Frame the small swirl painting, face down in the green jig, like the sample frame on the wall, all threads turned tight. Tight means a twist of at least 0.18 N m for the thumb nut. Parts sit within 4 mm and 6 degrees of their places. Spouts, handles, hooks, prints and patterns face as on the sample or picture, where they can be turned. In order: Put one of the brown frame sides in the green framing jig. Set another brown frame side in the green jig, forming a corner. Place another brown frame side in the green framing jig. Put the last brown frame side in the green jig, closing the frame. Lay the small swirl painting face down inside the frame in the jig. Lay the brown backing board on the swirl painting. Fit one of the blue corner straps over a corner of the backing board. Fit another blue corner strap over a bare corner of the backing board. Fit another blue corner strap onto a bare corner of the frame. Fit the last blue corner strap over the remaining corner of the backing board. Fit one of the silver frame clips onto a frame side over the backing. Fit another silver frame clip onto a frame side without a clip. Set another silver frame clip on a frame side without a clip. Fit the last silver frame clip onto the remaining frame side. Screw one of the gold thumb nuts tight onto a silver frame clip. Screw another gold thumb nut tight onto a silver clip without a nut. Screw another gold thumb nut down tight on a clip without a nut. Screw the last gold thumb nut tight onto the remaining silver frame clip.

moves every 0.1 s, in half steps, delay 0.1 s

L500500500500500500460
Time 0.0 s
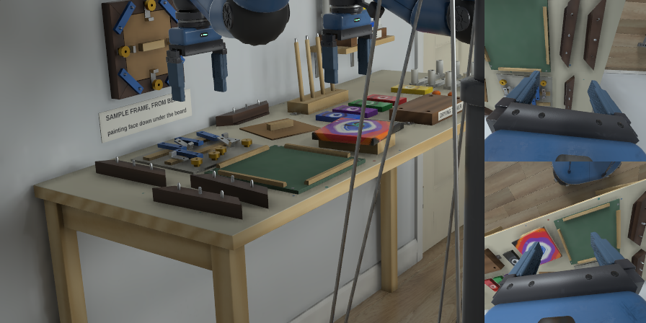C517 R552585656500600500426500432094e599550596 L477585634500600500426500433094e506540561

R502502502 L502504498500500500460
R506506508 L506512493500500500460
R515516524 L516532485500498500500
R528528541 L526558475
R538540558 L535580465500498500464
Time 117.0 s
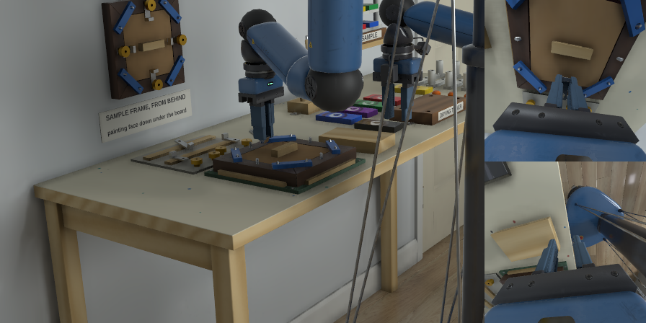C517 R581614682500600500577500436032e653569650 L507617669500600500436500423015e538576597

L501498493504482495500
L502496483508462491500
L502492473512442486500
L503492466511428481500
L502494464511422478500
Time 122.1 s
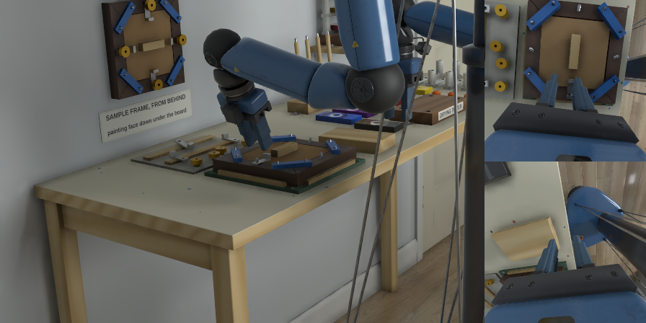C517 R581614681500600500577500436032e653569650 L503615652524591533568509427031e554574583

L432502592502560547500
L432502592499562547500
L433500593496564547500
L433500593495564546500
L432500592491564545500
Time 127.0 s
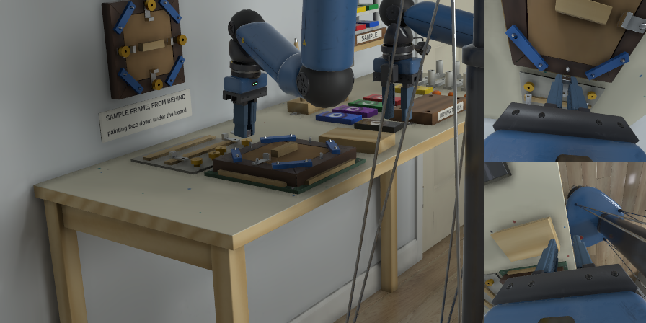C517 R581614682500600500577500436032e653569650 L499617675494600504438499422015e535575603

L539502467
L520502483495502496500
hold
hold
hold
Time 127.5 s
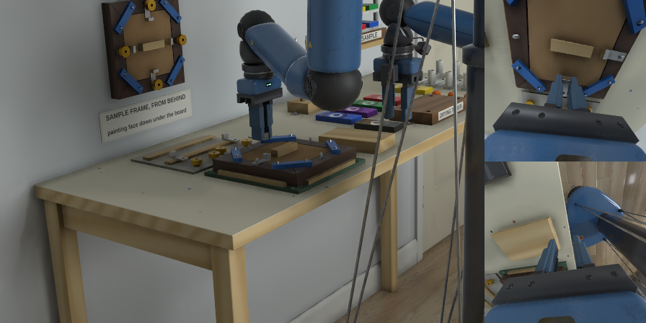C517 R581614682500600500577500436032e653569650 L506617669500600500436499424015e538576598

hold
hold
L495500503500500497500
L489502506
L490506505498498499500
L496508502
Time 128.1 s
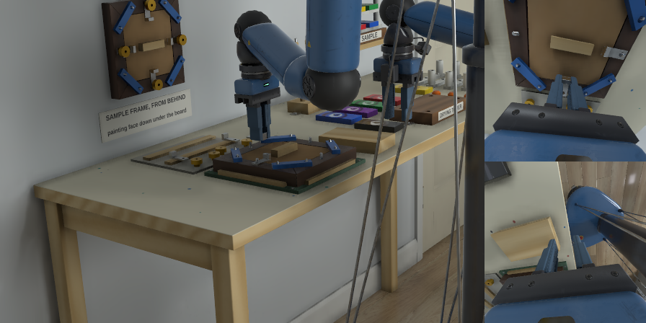C517 R581614681500600500577500436032e653569650 L505618670501600499436500424015e537576599

L500510500500500500500
L501510498
L501508498
L500504500
hold
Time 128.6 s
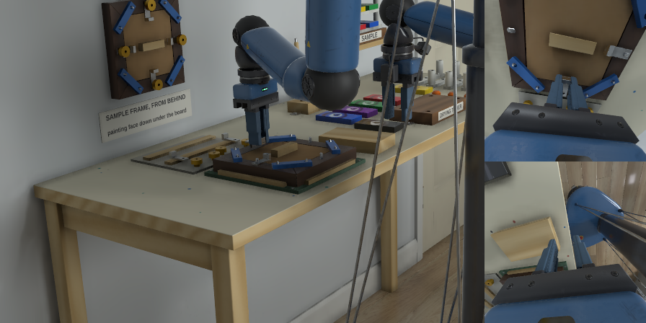C517 R581614682500600500577500436032e653569650 L505620670501600499436500423015e537576599

hold
L500506500
L500510500
L501510498
L500508500
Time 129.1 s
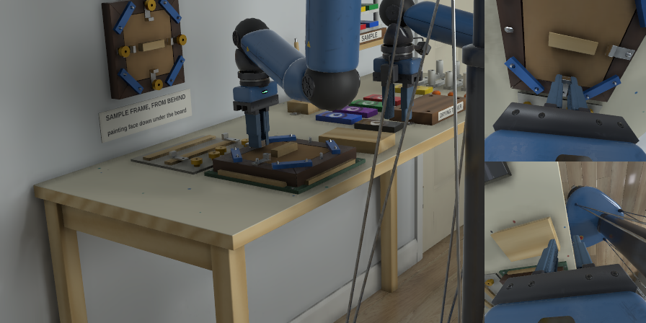C517 R581614682500600500577500436032e653569650 L504622670501600499436500423015e537576599

L500506500
hold
hold
L500500500500500500513
hold
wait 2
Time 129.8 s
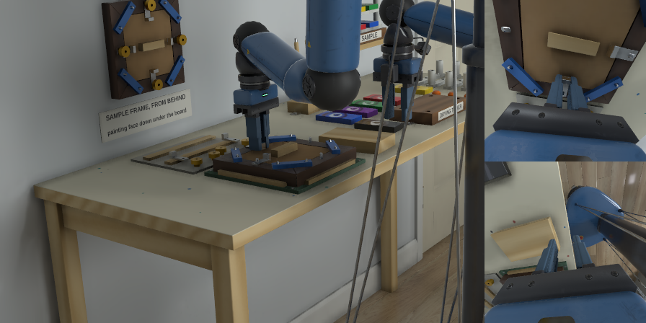C517 R581614682500600500577500436032e653569650 L504623670501600499436500423015e537576599

hold
hold
L500498500
L500490500
L500482500
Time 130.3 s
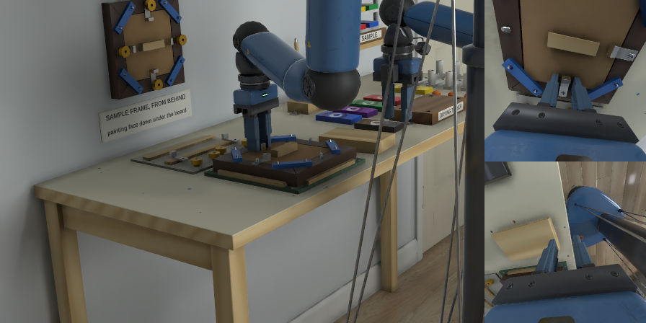C517 R581614682500600500577500436032e653569650 L504623670501600499436500423028e537576599

L500472500500500500503
L493466502
L454474511
L414488521500502500500
L391496525
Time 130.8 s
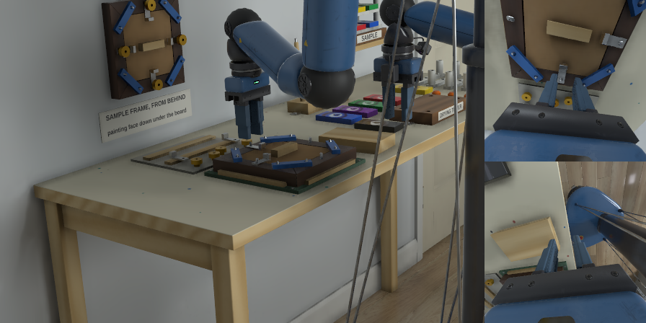C517 R581614681500600500577500436032e653569650 L498616671501600499436500423031e535575602

L386502526
L386502526502500501500
L393502524502502504500
L406500520
L425500517
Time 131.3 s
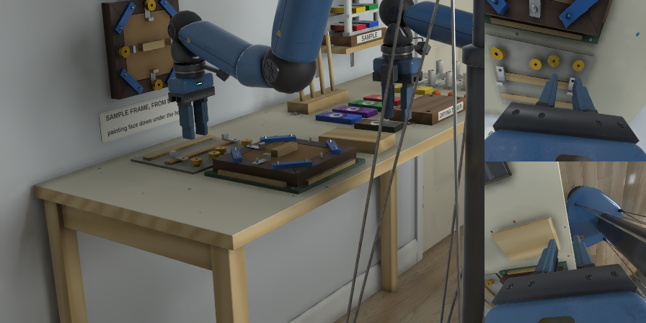C517 R581614682500600500577500436032e653569650 L468617678501600500435500424031e520570617

L450500512
L474500506
hold
hold
hold
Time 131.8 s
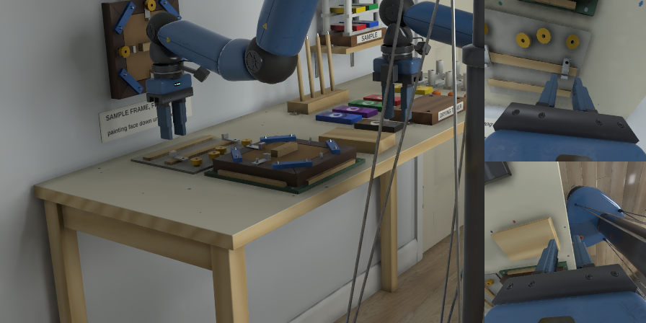C517 R581614682500600500577500436032e653569650 L458617680500600500435500424031e512567623

hold
hold
L500506500
L500514500
L500528500
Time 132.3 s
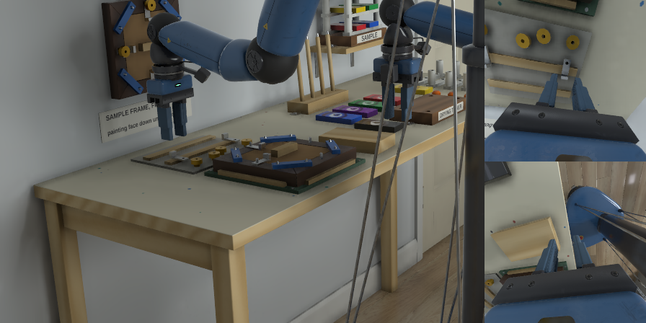C517 R581614682500600500577500436032e653569650 L458617680500600500435500424031e513567622

L502540501500502500500
L502542501
L500536500
L500524500
L500512500
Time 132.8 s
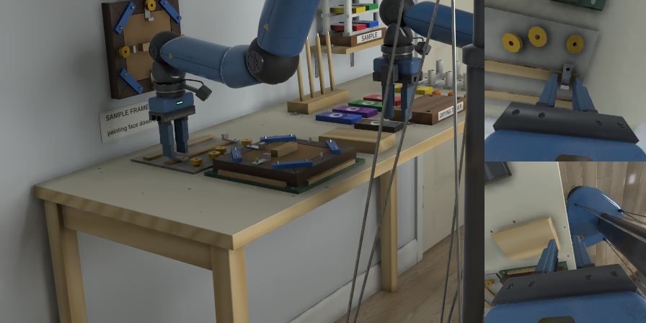C517 R581614682500600500577500436032e653569650 L458627681500600500434500425031e513567622

hold
hold
L500500500500500500469
hold
hold
hold
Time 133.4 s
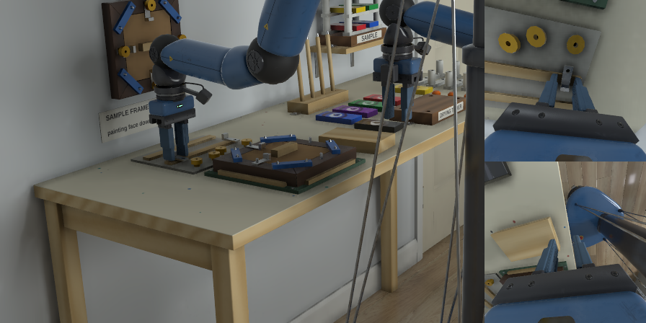C517 R581614682500600500577500436032e653569650 L458629681500600500434500425031e513567622

hold
hold
hold
hold
L501490498
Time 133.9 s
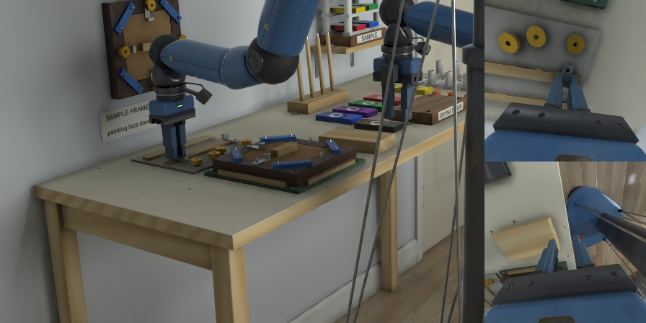C517 R581614682500600500577500436032e653569650 L458629681500600500434500425015e513567622

L501478498
L510462495
L522450490
L548458481
L574474469
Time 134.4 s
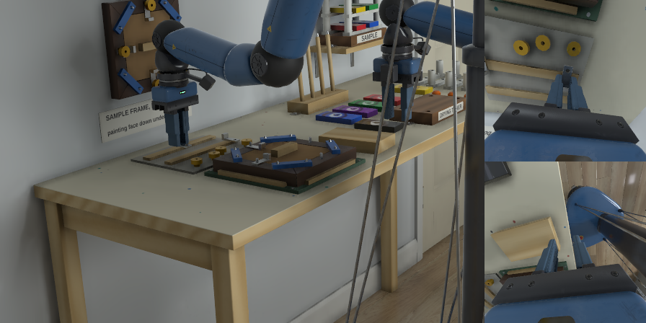C517 R581614682500600500577500436032e653569650 L462620679500600500434500425015e515568621

L595488457500498500500
L607496452
L611500450
L613502452500498497500
L613502452
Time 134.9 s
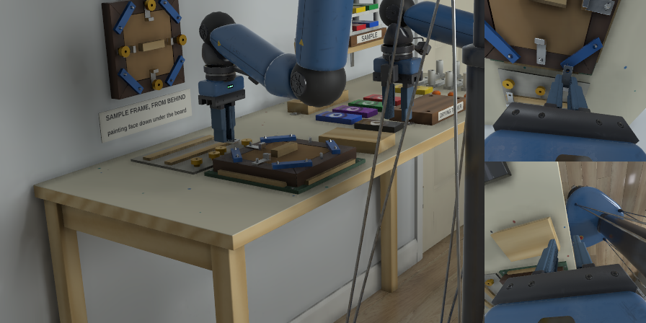C517 R581614682500600500577500436032e653569650 L489617667499600500435500424015e532575604

L613502452
L613502452
L610502452
L597500457
L581500464500498497500
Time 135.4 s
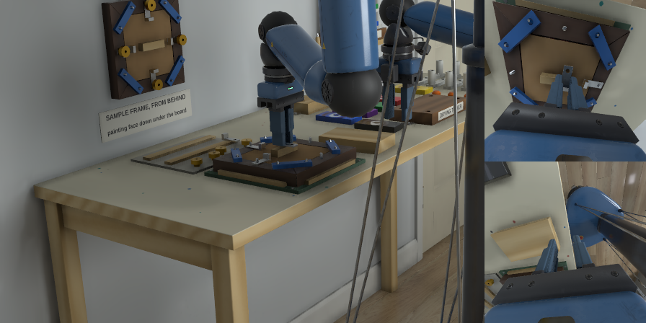C517 R581614682500600500577500436032e653569650 L519617654499600500435500424015e544575582

L552502476
L526502488
L510502498500500500500
hold
hold
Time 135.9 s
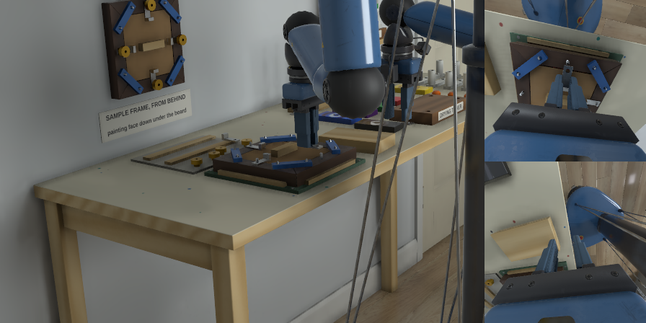C517 R581614682500600500577500436032e653569650 L529617650500600500436500423015e544573572

hold
hold
L510500495
L515504492
L511506494
L504508498500498500500
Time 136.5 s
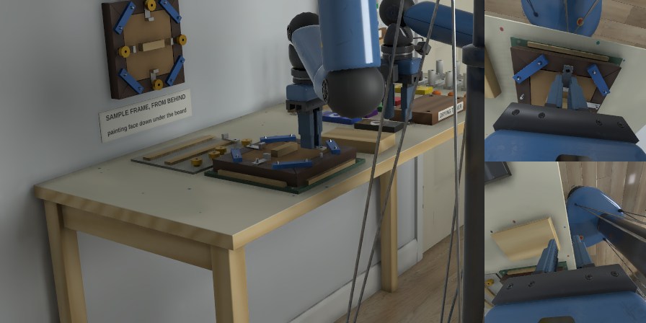C517 R581614682500600500577500436032e653569650 L531618648500600500436500423015e543573571

L500510500
L500512500
L500514500
L500516500
L500512500
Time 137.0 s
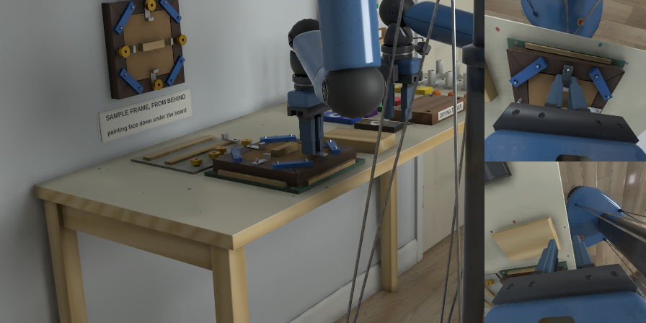C517 R581614682500600500577500436032e653569650 L531621648500600500436500423015e543573570

L500508500
hold
hold
L500502500500500500513
hold
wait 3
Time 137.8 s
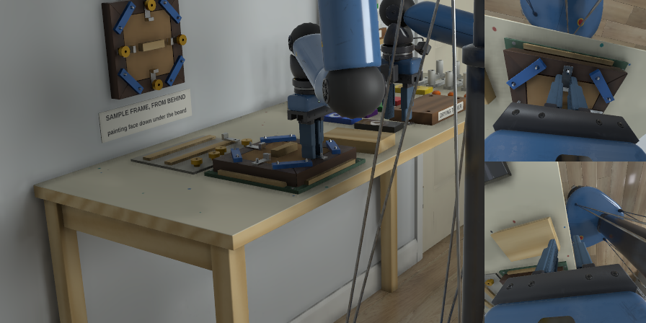C517 R581614682500600500577500436032e653569650 L531623648500600500436500423015e543573570

hold
L500496500
L500490500
L500482500
L500470500500500500503
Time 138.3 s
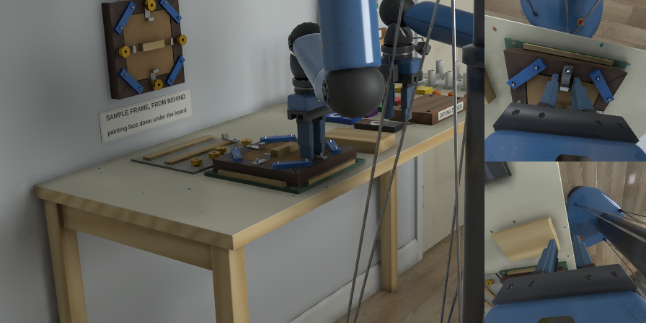C517 R581614682500600500577500436032e653569650 L531622648500600500436500423028e543573570

L495464509
L470476548500502500500
L441490587
L429496605500502500500
L429500605
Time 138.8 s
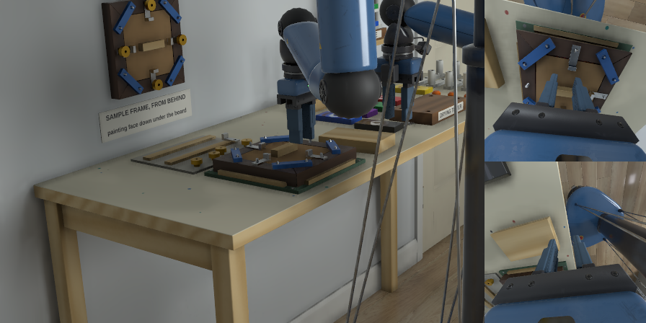C517 R581614681500600500577500436032e653569650 L525616658500600500436500423031e542575582

L431502602500502500500
L432500600
L432500600502502501500
L432500600502502501500
L432500600502502501500
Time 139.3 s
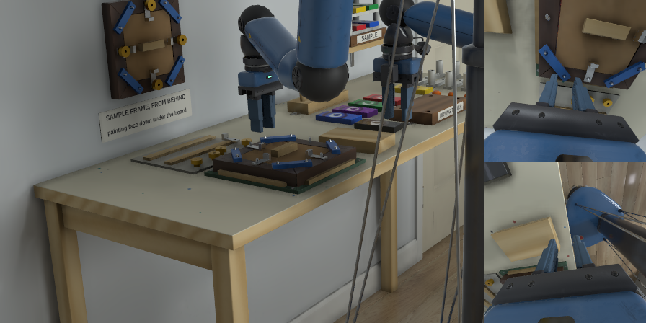C517 R581614682500600500577500436032e653569650 L505616687501600500434500425031e532573613

L434500599
L440502588502502501500
L452500572
L471500546500502500500
L485500524
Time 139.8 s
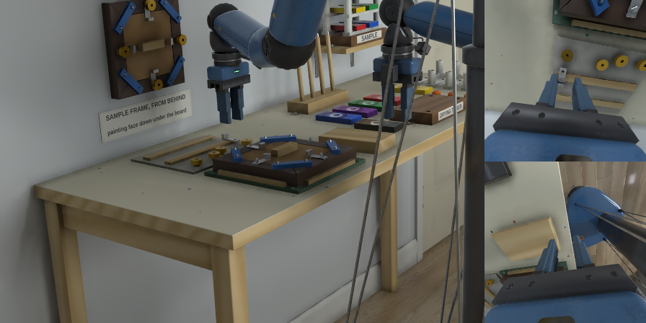C517 R581614682500600500577500436032e653569650 L488617711500600500433500426031e520562638

L495500509502500501500
hold
hold
hold
hold
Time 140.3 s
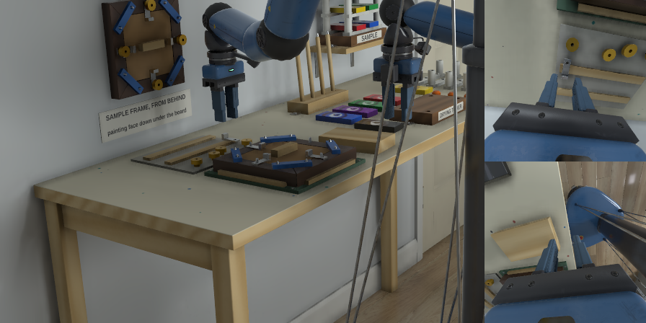C517 R581614682500600500577500436032e653569650 L486617715500600500433500426031e518559641

L500506500
L500514500
L500528500
L500540500
L500542500
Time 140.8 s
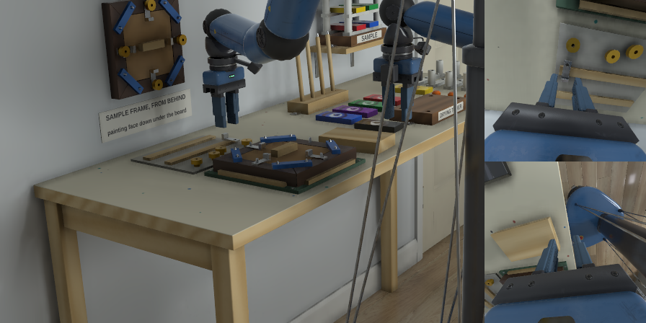C517 R581614682500600500577500436032e653569650 L486621715500600500433500426031e518559641

L500536500500498500500
L500522500
L500510500
L500504500
hold
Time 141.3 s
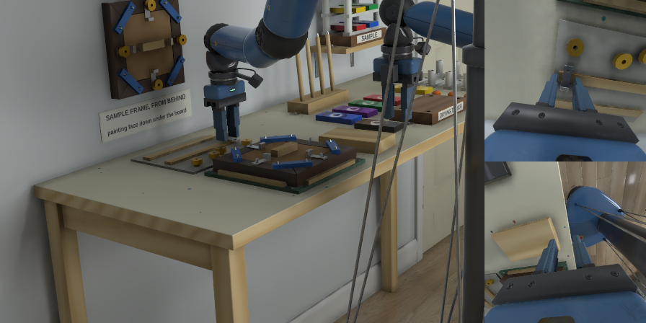C517 R581614682500600500577500436032e653569650 L486628715500600500433500425031e518559642

hold
L500500500500500500469
hold
hold
hold
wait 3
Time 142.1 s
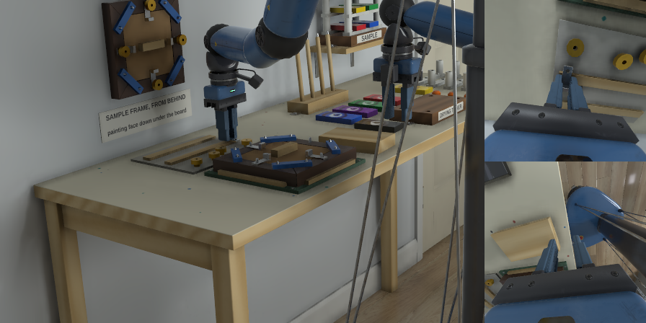C517 R581614682500600500577500436032e653569650 L486629715500600500433500425015e518559642

hold
L500490500
L503476497
L508460491500492500500
L518450482500480500500
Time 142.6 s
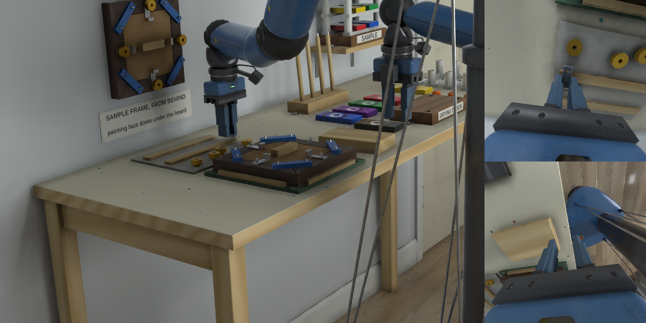C517 R581614682500600500577500436032e653569650 L487625714500600500434500425015e518559642

L537460460500458500500
L556476440500438500500
L571490427498424499500
L576498420498416499500
L579502417500412500500
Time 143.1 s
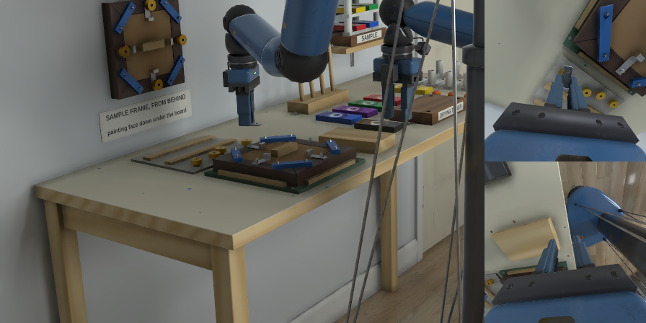C517 R581614682500600500577500436032e653569650 L500617700500600500481500402015e526568628

L577502416500412500500
L577500416498412499500
L576500420500414497500
L566502430500426497500
L553502445498442499500
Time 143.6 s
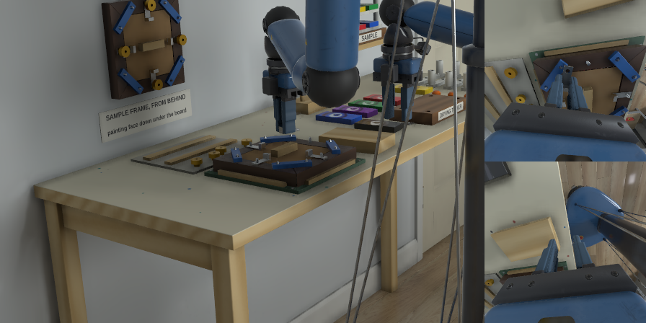C517 R581614682500600500577500436032e653569650 L521617678500600501559501419015e537575603

L533502465498462499500
L517502483500480500500
L507500495500492500500
hold
hold
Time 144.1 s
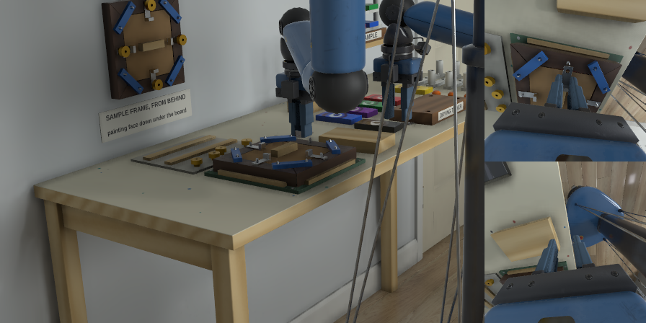C517 R581614682500600500577500436032e653569650 L528617671500600500577500436015e540576594

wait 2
L503500505
L508502509
L506506508
L502508504
L500510500
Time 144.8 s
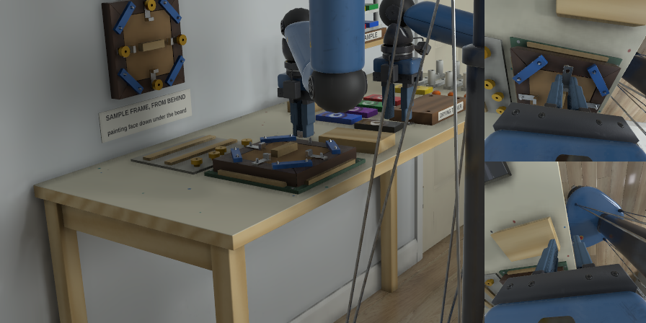C517 R581614682500600500577500436032e653569650 L529618673500600500577500436015e539576595

L500512500
L500514500
L500514500
L500512500
L501510498
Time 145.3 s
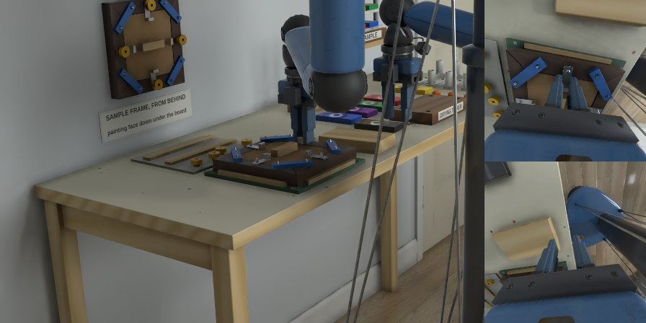C517 R581614682500600500577500436032e653569650 L529622673500600500577500436015e539576594

hold
hold
hold
L500500500500500500513
hold
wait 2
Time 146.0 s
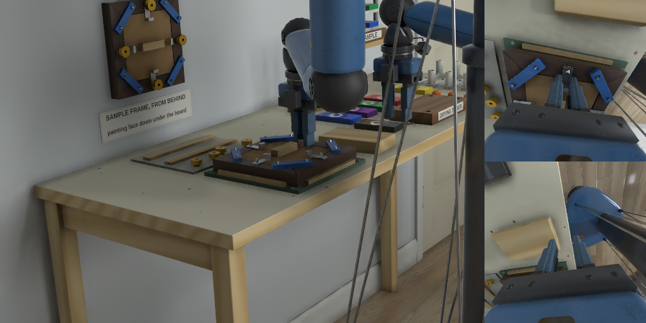C517 R581614682500600500577500436032e653569650 L529623673500600500577500436015e539576594

hold
hold
L500496500
L500488500
L500476500500500500510
L500466500
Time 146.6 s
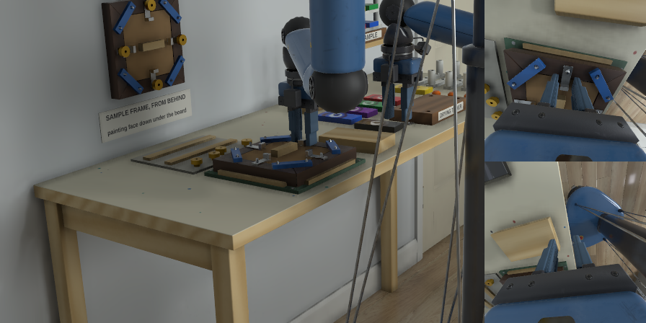C517 R581614682500600500577500436032e653569650 L529622673500600500577500436028e539576594

L472468505500492500500
L426482510500476500500
L393494514498466499500
L382500515498464499500
L381502516500464500500
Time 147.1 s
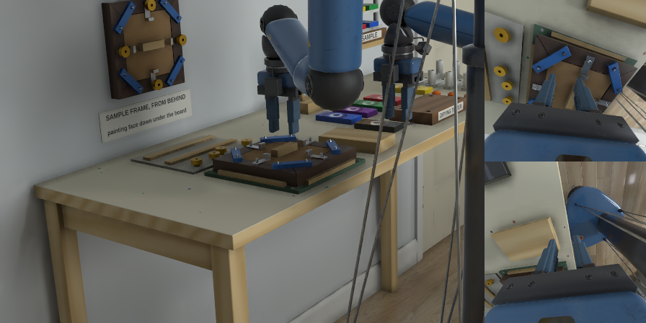C517 R581614681500600500577500436032e653569650 L515616674501600500586500448038e538576600

L382502517500464503500
L393502514500466503500
L410502513499472502500
L434502509499480502500
L462500504502488501500
